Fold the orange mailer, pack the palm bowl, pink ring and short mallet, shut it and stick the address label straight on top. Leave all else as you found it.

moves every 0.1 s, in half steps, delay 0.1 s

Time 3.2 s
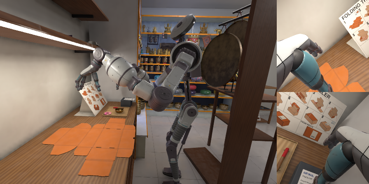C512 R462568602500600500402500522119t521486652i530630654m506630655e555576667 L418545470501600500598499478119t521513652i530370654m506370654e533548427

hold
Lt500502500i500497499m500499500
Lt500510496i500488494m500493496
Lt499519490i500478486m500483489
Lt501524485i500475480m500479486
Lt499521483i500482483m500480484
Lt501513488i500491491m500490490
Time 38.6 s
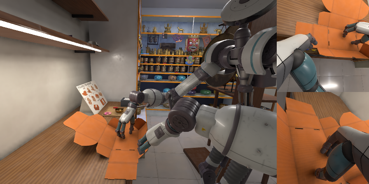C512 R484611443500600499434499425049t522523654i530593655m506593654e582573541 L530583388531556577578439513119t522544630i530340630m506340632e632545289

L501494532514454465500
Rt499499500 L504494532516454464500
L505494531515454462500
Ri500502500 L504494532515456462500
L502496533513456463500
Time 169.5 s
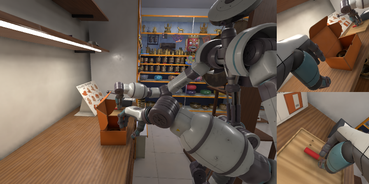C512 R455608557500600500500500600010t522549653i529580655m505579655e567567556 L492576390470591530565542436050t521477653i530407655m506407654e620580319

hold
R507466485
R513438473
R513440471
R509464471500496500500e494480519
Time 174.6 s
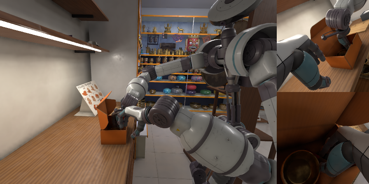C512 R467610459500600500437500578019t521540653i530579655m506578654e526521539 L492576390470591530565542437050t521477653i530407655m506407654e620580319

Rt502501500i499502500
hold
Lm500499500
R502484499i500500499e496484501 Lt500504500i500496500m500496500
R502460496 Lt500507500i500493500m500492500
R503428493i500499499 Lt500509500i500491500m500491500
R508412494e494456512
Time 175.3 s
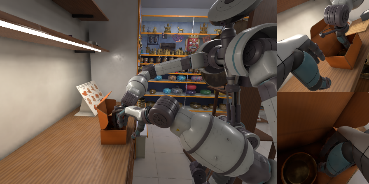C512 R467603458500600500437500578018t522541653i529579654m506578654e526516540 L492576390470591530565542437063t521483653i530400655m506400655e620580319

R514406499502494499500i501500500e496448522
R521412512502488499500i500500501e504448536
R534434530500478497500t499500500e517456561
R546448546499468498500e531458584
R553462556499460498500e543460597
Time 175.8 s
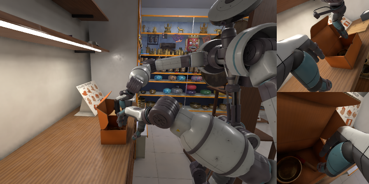C512 R474583463500600500426500567018t521541653i530579655m506578654e528504552 L492576390470591530565542437069t521486653i530397655m506397655e621580319

R555466559499458498500e553460600
R550468558499460498500 L484482495505510504500
R540470555499460498500 L461462484513522511500
R526478553499460498500 L444448477519528516500
R514484549499458498500 L439446477522530516500e428494513
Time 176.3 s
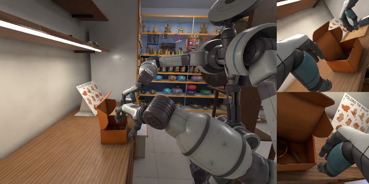C512 R486575478500600500407500536018t521540653i530579655m506578654e544495577 L485569388469586541553551433069t521486653i530397655m506397654e613578318

R504486549499458498500 L439450487522530514500e420502529
R495488551499460498500 L442458498523530511500
R492490550499460498500e565476559 L442470512525526504500
R491492549499460498500e563478553 L442480525526522496500
R488490548497460500500e564480550 L443488537526520491500
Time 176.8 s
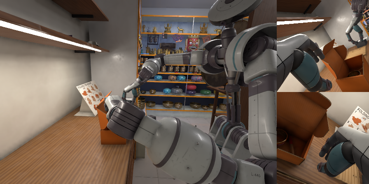C512 R485572490500600501400500500018t521541653i530579655m506578654e560489593 L470559390476572565533569436069t521487653i530397655m506397654e592578327

R488492548497460500500 L443494544526518488500
R488490548497458500500 L445500550526518488500
R488488548497458500500 L443496551527518490500
R491490549497460500500 L443498551527518490500
R489492550499460498500 L444500548527518490500
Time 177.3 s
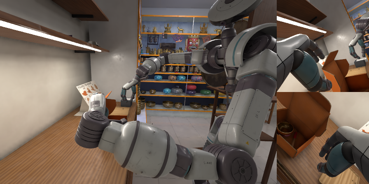C512 R483569502500600501407500464018t521541653i530579655m506578654e574486602 L457557403495554584530581449069t521486653i530397655m506397654e570577344

R488492548499460498500e533480518 L460500537517514493500
R487490547497460500500 L483498517508506497500
R492492533497472500500 L498498501
R498496514500488500500
R500498503
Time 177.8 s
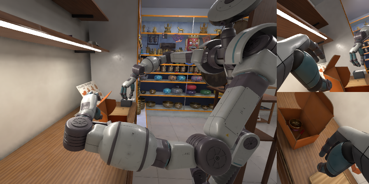C512 R481567512500600500420500440018t521541653i530579655m506578654e580483605 L452557408502547588530584455069t521486653i530397655m506397655e563575351

R498500501500500500500
hold
R498502501
hold
hold
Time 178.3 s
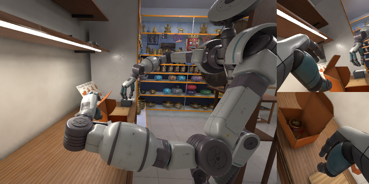C512 R481567512500600500420500440018t521541653i530579655m506578654e580483605 L452557408502547588530584455069t521486653i530397655m506397655e563575351

hold
L499500498
hold
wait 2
Rt501486500i500506499m500507499
Rt502482501i500507500m501507499
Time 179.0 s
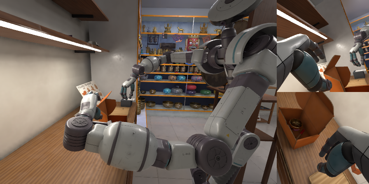C512 R481567512500600500420500440022t521538653i530580655m506580654e580483605 L452556407502547588530584455069t521486653i530397655m506397655e563575351

Rt501481501i500508500m501508500
Rt500482500i500510501m500509501
Ri500510500m500510501
Ri500510500m500509501
Ri500510500m500509500
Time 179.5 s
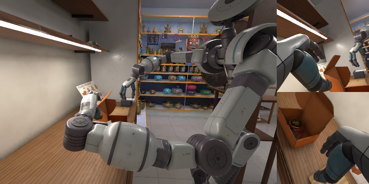C512 R481567512500600500420500440062t522513653i530596655m506594655e580483605 L452557407502547588530584455069t521486653i530397655m506397655e563575351

Ri500508500m500509500
hold
Rm500504500
hold
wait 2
R496498501
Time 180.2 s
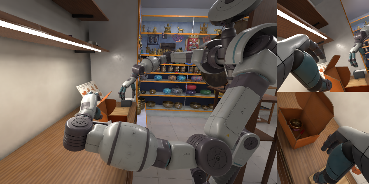C512 R481567512500600500420500440071t522512653i530603655m506604655e580483605 L452557407502547588530584455069t521486653i530397655m506397655e563575351

R490496500502498499500
R482494499e484504492
R473492497504498499500e481510491
R466490497504496499500e476514488
R461484494504496499500e471516484
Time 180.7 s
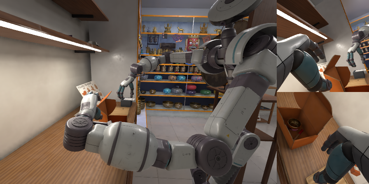C512 R475565512501600503422502438071t522512653i530603655m506604655e576484603 L452557407502547588530584455069t521486653i530397655m506397655e563575351

R457482492503496498500e470520482
R453482490503494498500e466526480
R450480489500492497500e464528477
R451480486499492496500e461534474
R450476482498492494500e462540471
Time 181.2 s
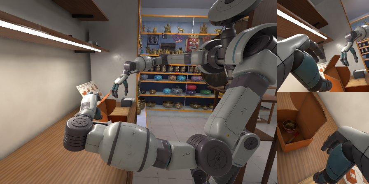C512 R464560509504600504425505434071t522512653i530603655m506604655e567491598 L452557407502547588530584455069t521486653i530397655m506397655e563575351

R453476480495490494500e461546467
R456480480493490493500e463552465
R459480481490488493500e464556464
R464484481486488491500e465562461
R471486484482486489500e469566461
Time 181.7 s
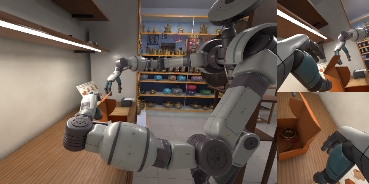C512 R453555503511599496433505426071t522512653i530603655m506604655e557505589 L452557407502547588530584455069t521486653i530397655m506397655e563575351

R476490488479484488500e475568459
R481498491475484489500e478572456
R486502495472484488500e484574457
R493508500469486488500e488576457
R497516507466486490500e494578457
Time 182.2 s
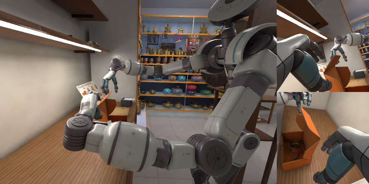C512 R449554501523594476444492417071t522512653i530603655m506604655e552523578 L452557407502547588530584454069t521486653i530397655m506397655e563575351

R502518513464486491500e499574458
R507526517464486494500e502572459
R511530519464488494500e507570458
R515534521464490494500e509566461
R516536523465492496500e511560465
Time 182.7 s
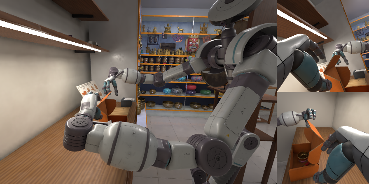C512 R452559504531580449453467418071t522512653i530603655m506604655e553542567 L452556407502547588530584455069t521486653i530397655m506397655e563575351

R519540523466494497500e514556468
R519536523470496500500e515550469
R519536523473496500500e514542472
R519534519476498500500e512536476
R517530517480498500500e511530482
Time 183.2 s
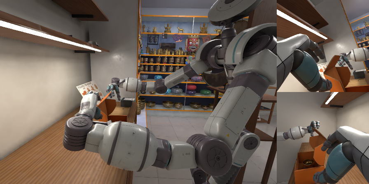C512 R457568510533564430456445429071t522512653i530603655m506604655e558555560 L452557407502547588530584455069t521486653i530397655m506397655e563575351

R514522512486498501500e509522486
R511518509490500500500e506516488
R506510505493500500500e504508492
hold
hold
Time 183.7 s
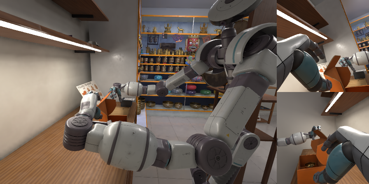C512 R459572512532557425456439434071t522512653i530603655m506604655e559559558 L452556407502547588530584455069t521486653i530397655m506397655e563575351

hold
hold
R477500472496504491500
R452502444493508480500
R439502426491508477500
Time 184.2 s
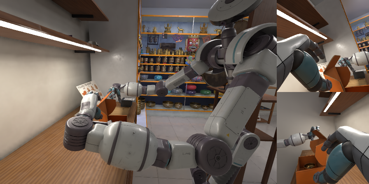C512 R455572506535553423450440437071t522512653i530603655m506604655e556558553 L452556408502547588530584454069t521486653i530397655m506397655e563575351

R437502427491510477500
R443502428491512477500 L499500506
R451502432491510477500 L502500516
R470500438495508486500 L502500533499500498500
R487500445499504496500 L501502546
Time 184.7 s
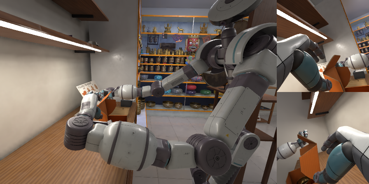C512 R441571488538539416435447446071t522512653i530603655m506604655e546556539 L452557411502547588530584454069t521486653i530397655m506397655e563575352

R502502452e513518493 L501502549
R505500456 L500502544
R506498461 L501502539
R507498463 L500502534
R507500465 L504502529501500502500
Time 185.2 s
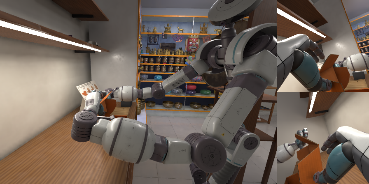C512 R443571477537540416435447445072t522512653i530603655m506604655e548560537 L452557422503548588531583454069t521487653i530397655m506397655e563577357

R509500469 L509502526502500506500
R515496479500500510500t499501500 L521502519501500514500
R524498492500498520500 L531506509499500523500
R532498499500498530500t499503500 L542510504500500530500t501500500
R534498500499498533500 L550514504499500536500e545528497
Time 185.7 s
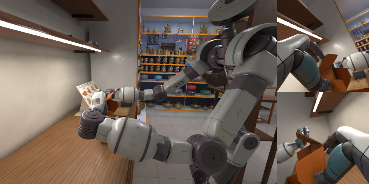C512 R447571473533545417443439445071t521512653i530603655m506604655e553565537 L458558425495548588518587454069t521487653i530397655m506397655e568582359

R534502500499500536500 L554518503500500537500
R533504501497500537500t501501500 L553520501500500537500
R533508501497500537500t502499500 L551524502500502537500
R532508499497498537500t503498500e532524506 L547526503498502538500
R532510499497498540500t503497500e532522506 L544530503498502538500
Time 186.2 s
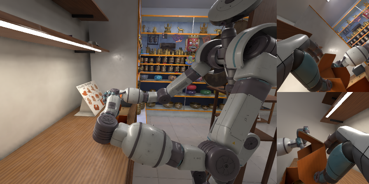C512 R455573473516553416466424445071t522513653i530604655m506604655e562573540 L470564426479545587487587452070t522487653i530397655m506397655e580589360

R530512500498498538500t502497500 L541532502499500536500
R531514502505498534500 L537524503499492523500i500501500
R530512503513496528500t499499500i501500500 L532512504499484508500
R528508504526494518500t497501500 L525500504499476496500t500500501
R528506504537494513500t496502500i501497499 L521492505499470488500
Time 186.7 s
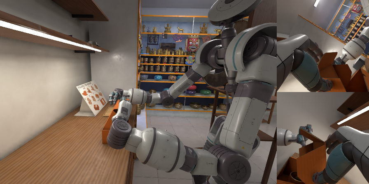C512 R462576474502562422489422438074t522510653i530605655m506604655e569576544 L479568426463542583479583448070t522487653i530397655m506397655e595596362

R530508508537498513500t498502500i501496499 L518490504498466484500
R534518505531498519500t501501500i501496499 L520488503500464483500t500499500
R538530505526498523500i500497501 L520488503500464483500i500501500m500501500
R532528504520500525500 L520486503500464483500t500495500i500504500m500502500
R511508502506500508500i499498501 L518486504500466483500
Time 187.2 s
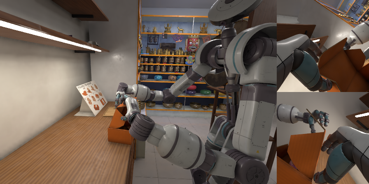C512 R470582476490580442501441419070t521512653i530601655m506604655e577576554 L482566427446551568509583445068t521486654i530398655m506398655e613600362

R484486499492500489500i499501501 L516488505501466484500t501495499i500504499m500503499
R463470497484500475500i499503500 L511490505502474489500t501497499
R458470496480500470500i500503500 L506494501500484493500m500502500
R459474495480500472500 L503498500500492497500i500502500m500502500
R463484497479502478500 L501500502
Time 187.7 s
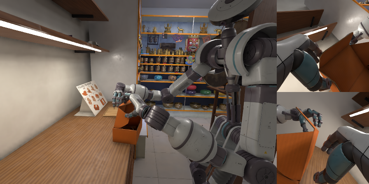C512 R463576475504573431490432427071t522512653i530603655m506604655e568573548 L485564427439556556527581448060t521482653i530402654m506401654e622602364

R464492501478504486500 L504498509500498497500m500502500
R465500506478504496500 L510492520499498496500
R463508514475502510500 L522486544496496491500t500501500
R464520521475502523500 L529480560494494485500e494502509
R469526518479502532500 L526480570493494483500t500503500i500495500m500494500e485500506
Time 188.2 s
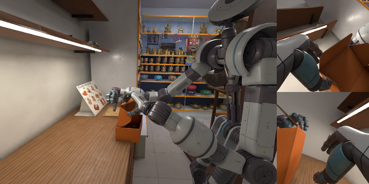C512 R454576477502556417490418444071t522512653i530603655m506604655e561573539 L489562435442562553534578447060t521483653i530403654m506403654e622603367

R473526507485502538500 L519488570494494485500e477500506
R474524499492500540500 L509498570495496486500i500497500m500497500e472500516
R478530494495498538500 L501508569497496485500t501502500i500498500m500498500e467500516
R477524492495498541500 L493506569496496488500e459496508
R477524492497500540500 L494508564496496488500t501502501e457492499
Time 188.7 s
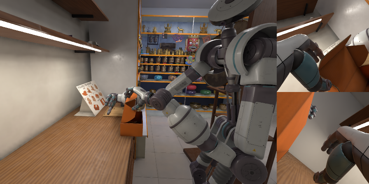C512 R446582477484545412520414453071t522512653i530603655m506604655e555570531 L491561453448571547546570445068t521486653i530398654m506397654e614602370

R483526487496500532500 L497506540e472494496
R487520482498500524500 L499502516e490498497
R496514468499498506500 Lt501501500
R503506460501500492500
R504502472502500489500 L500502500500500500500
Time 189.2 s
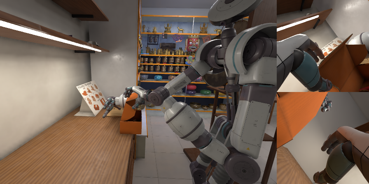C512 R444586470478540411532417455071t522512653i530603655m506604655e551569525 L491562458450573546549568445070t521488654i530397654m506397654e610602369

Lt502500500
hold
hold
hold
hold
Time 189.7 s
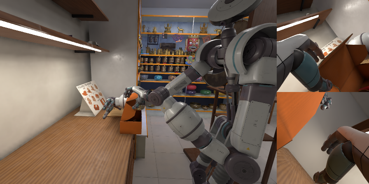C512 R444586469479541411530416454071t522512653i530603655m506604655e552569525 L491562458450574546549567445070t522487653i530397654m506397654e610602369

R498492546 L497494472
R496486590 L497486445t501500500
R496480617e488464558 L496482429
R495480610e484460553 L501484433500502500500t500499500
R498482606502500496500e485460548 L516488444494506502500t499499500
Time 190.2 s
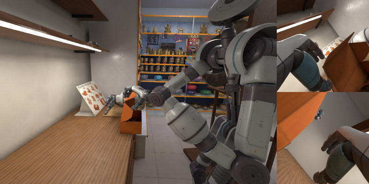C512 R444583490479541411530416454071t522512653i530603655m506604655e550563535 L490559445450574546549568445070t522487653i530397654m506397654e610599357

R500482592501500492500e487464539 L539494459488510504500
R502482575503500480500e494472536 L567500476480518507500
R506486562505502469500e502482533 L586508492476524508500
R506486552506502464500e508488531 L588514503474526509500
R507486547506502461500e510490530 L581522510473526510500
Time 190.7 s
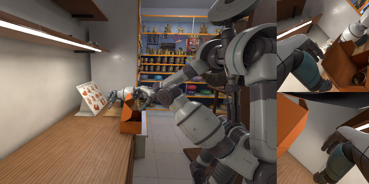C512 R445579509487547412513413452071t522512653i530603655m506604655e549557544 L507560439452578541534559427069t522487653i530397654m506397654e615591338

R507492544506502461500 L565536522471526508500
R507490547505502462500 L548544532473528507500
R507490547505502462500 L535552541473528507500e473486487
R507490547505502462500 L529558543473528510500e468494501
R506488545506504464500 L527560547473526510500e465496506
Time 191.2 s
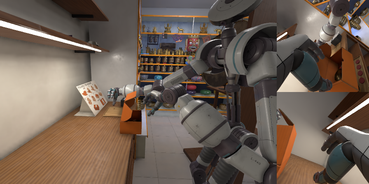C512 R447576521504552415482416448071t522512653i530603655m506604655e550553551 L520572447453582532510541409069t522487653i530397654m506397654e612587331

R508492546507504463500 L528560546473526507500e460498509
R506486545506502464500 L527556547473526507500e457498516
R507490547505502462500 L524560547473526507500e460502524
R506492545505502462500 L514564554479520505500
R506492543506502464500 L505566561485514503500
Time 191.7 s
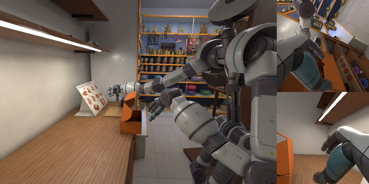C512 R450574533520552417454430445071t522512653i530603655m506604655e550548557 L526588459453585522487519403069t522487653i530397654m506397654e603588336

R506494528504502478500 L493570569492508503500
L484570571
L474562563
L462548547
L453530524e478506531
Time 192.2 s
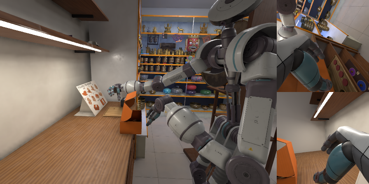C512 R451573536525551418447436444071t522512653i530603655m506604655e550546559 L521605475452585521483515402069t522487654i530397654m506397654e599593350

L449514508e473500517
L448502500e468494511
L450498499e467490509
L453500500e470490510
L453500500m500500501e470492510
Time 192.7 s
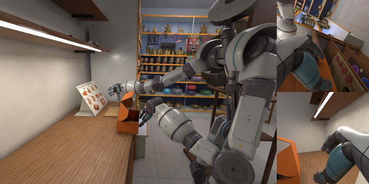C512 R451573536524551418447436444071t522512653i530603655m506604655e550546559 L508606477452585521484515403069t522486654i530397654m506397654e591592354

L451500501e468492511
L451500501e468490511
L451500501m500501500e469490512
L453500500t499501500e471490511
L454500501t499501499e471490511
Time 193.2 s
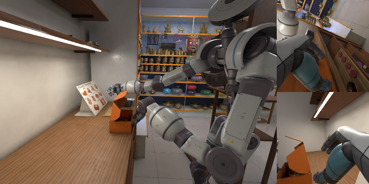C512 R451573536525551418447436444071t522512653i530603655m506604655e550546559 L496607477452585521484515402069t522487654i530397654m506397655e583589357

L456498500e471490511
L471500501
L490502500t499500500
hold
hold
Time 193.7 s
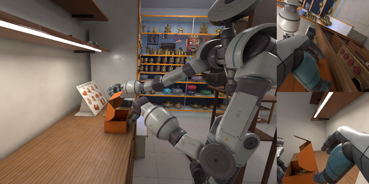C512 R451573536525551418447436444071t522512653i530603655m506604655e550547559 L490607477452585521484515402069t521487653i530397654m506398655e579588358

hold
L500500500
hold
L500500503t500500501
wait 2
Lt500499500
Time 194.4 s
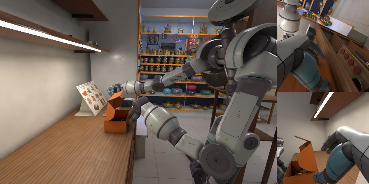C512 R451573536525551418447436444071t522512653i530603655m506604655e550547559 L490607477452585521484515402070t521487654i530397654m506398655e579588358

hold
L512484489502502499500
L532456469503502498500
L534434445510500490500
L518430425521500482500
L497434414530500476500e517480435
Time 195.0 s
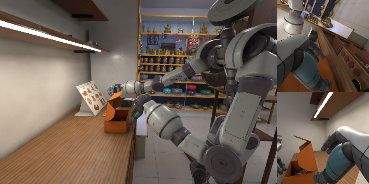C512 R451573536525551418447436444071t522512653i530603655m506604655e550546559 L495597470456586526484521403069t521486654i530397654m506398655e582586348

L486438409532500472500e519482441
R498500497500500497500 L483438411532502472500e516482451
R500498490499500496500 L481436412533502474500
R502496479497502492500 L474440417533500474500
R505498469496502491500 L463448425532500472500
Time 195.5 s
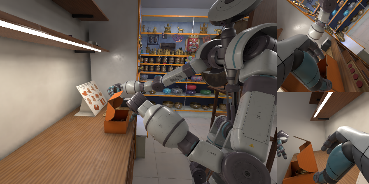C512 R451572535526551418446437444071t522512653i530603655m506604655e551548559 L493579448475583550492550414069t521486654i530397654m506398655e586581336

R503494463496504488500 L447454440532500472500
R500494463495504486500 L432458453533500474500
R501496464495504486500 L419466463533500474500
R503496463495504486500 L410468469533500474500
R505494462496504488500 L412472477531500475500
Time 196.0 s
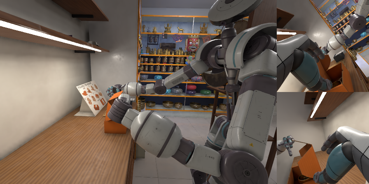C512 R452571525529545415438442448071t522512653i530603655m506604655e557556558 L478568436494568573506573432069t521486654i530397654m506398655e577580343

R505498459496504491500e522524499 L417478488530500476500
R505498459496502495500e519522499 L430486509526500478500
R505500459 L445498537518500484500
R506502461 L463508554512500489500
R506500464 L475508558507498493500
